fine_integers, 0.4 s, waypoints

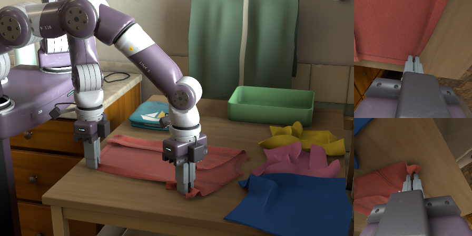R 566 -192 825, 0 -1 -100, -53 -85 0, 7. L 305 -127 824, 0 0 -100, 0 -100 0, 6. Base. Camera 850 -1221 1383, -26 90 -34, 96 28 -1
56635,-19189,82454,30146,-8686,79,713,30485,-12725,82439,31390,61,-57,554,0,0,0

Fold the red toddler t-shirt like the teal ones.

56643,-18916,82622,30202,-8418,358,783,30485,-12483,82346,31281,63,-97,689,0,2,3
